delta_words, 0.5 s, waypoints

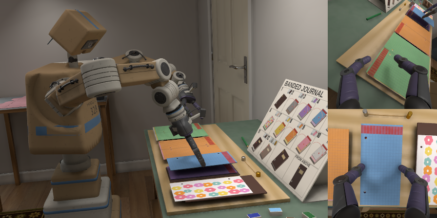R 87 401 1059, 40 91 4, 11 0 -99, 81, tips 0 -50 146, 0 47 147. L 123 389 1562, 29 62 -73, -74 -34 -58, 55, tips 0 36 146, 0 -35 146. Base. Camera 465, -1 22 98, 100 6 0

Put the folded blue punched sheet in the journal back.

R right 1 down 18 close 15t500505500i500491500 L right 0 close 1t500500500i500500500 B500500500
